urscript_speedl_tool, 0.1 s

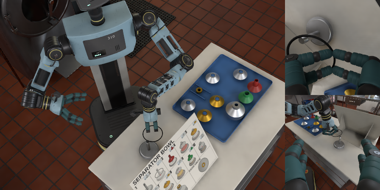R -393 1325 833, 93 37 -3, -3 -3 -100, 112, tips 19 -66 131, 19 66 131, -19 66 131, -19 -66 131. L -93 1521 832, 2 98 -21, -7 21 98, 0, tips 19 7 109, 19 -8 108, -19 -7 108, -19 7 108. Base. Camera 1627, -8 83 56, 100 9 0

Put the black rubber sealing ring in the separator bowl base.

speedl(in_tool([-0.002, 0.001, -0.003, 0.00, 0.00, 0.00]), a=5) # right
rq_move(0) # right
set_thumb([0.000, 0.000, 0.000]) # right
set_index([0.000, 0.000, 0.000]) # right
set_middle([0.000, 0.000, 0.000]) # right
set_ring([0.000, 0.000, 0.000]) # right
speedl(in_tool([0.059, -0.050, 0.037, 0.00, 0.00, 0.00]), a=5) # left
rq_move(255) # left
set_thumb([0.000, 0.000, 0.000]) # left
set_index([0.000, 0.000, 0.000]) # left
set_middle([0.000, 0.000, 0.000]) # left
set_ring([0.000, 0.000, 0.000]) # left
set_base([0.000, 0.000, 0.00])
